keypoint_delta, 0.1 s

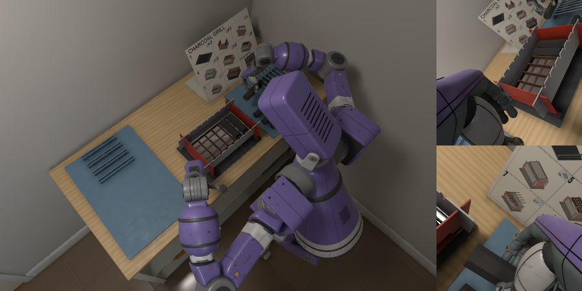R 174 1067 847, 30 92 -26, -70 40 60, 27, tips 15 27 124, 23 68 125, 6 68 125, -10 42 57. L -55 970 364, 0 100 0, 16 0 -99, 28, tips 15 -25 125, 23 -68 126, 6 -68 126, -10 -40 66. Base. Camera 1222, 1 89 46, 100 -1 0

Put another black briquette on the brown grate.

R482480469498509528513496502t500506499i500497499m500497499r500499501 L500500500501499496499499504t500501500i500500500m500501500r500500500 B500500500
